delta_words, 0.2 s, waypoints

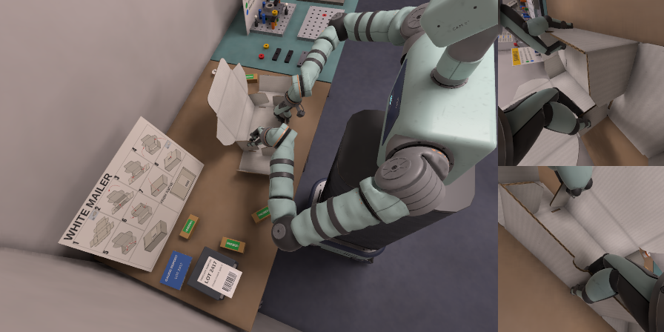R 47 874 623, 24 97 -6, -94 25 23, 0, tips 13 34 104, 18 43 105, 4 45 105. L -95 830 504, -75 66 -10, -3 -19 -98, 0, tips 13 -36 104, 14 -45 105, 5 -38 53. Base. Camera 896, -10 89 44, 99 12 0

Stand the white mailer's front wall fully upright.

R down 2 near 1 tipright 1t506536476i497474484m500486492 L right 7 down 9 near 6 tipaway 5 cw 4 tipleft 6t506465476i509536473m500500500 B500500500
